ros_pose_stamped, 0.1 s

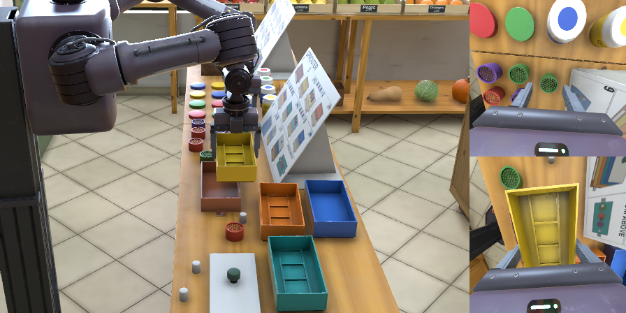R 438 43 100, 0 0 -100, 99 -15 0, 99. L 531 392 62, 0 0 -100, 99 -16 0, 60. Base. Camera 137 -1403 840, 18 87 -45, 98 -20 2
right_pose: {position: {x: 0.4380, y: 0.0430, z: 0.1002}, orientation: {x: -0.758, y: -0.653, z: 0.001, w: 0.001}}
right_gripper: {position: 0.0991}
left_pose: {position: {x: 0.5311, y: 0.3921, z: 0.0617}, orientation: {x: 0.760, y: 0.650, z: -0.002, w: 0.000}}
left_gripper: {position: 0.0602}
base: {forward: 0.0000, left: 0.0000, turn_left: 0.000}

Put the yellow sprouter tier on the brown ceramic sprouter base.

right_pose: {position: {x: 0.4155, y: 0.0310, z: 0.0953}, orientation: {x: -0.758, y: -0.653, z: 0.000, w: -0.003}}
right_gripper: {position: 0.0880}
left_pose: {position: {x: 0.5309, y: 0.3919, z: 0.0619}, orientation: {x: 0.760, y: 0.650, z: -0.002, w: 0.000}}
base: {forward: 0.0000, left: 0.0001, turn_left: 0.000}
